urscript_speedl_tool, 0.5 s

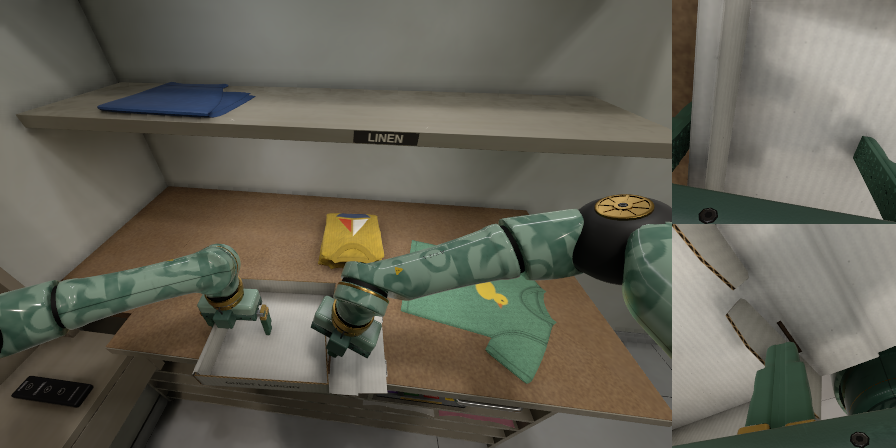R -3 525 236, -21 98 2, 89 20 -40, 0. L -215 568 305, 1 100 0, 100 -1 -6, 109. Base. Head 6 40. Camera 583, 0 64 76, 100 0 0

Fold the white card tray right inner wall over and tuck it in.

speedl(in_tool([0.004, 0.030, -0.023, 0.07, -0.02, 0.00]), a=5) # right
rq_move(249) # right
speedl(in_tool([0.000, 0.000, 0.000, 0.00, 0.00, 0.00]), a=5) # left
rq_move(0) # left
set_base([0.000, 0.000, 0.000])
set_head([0.00, 0.00])
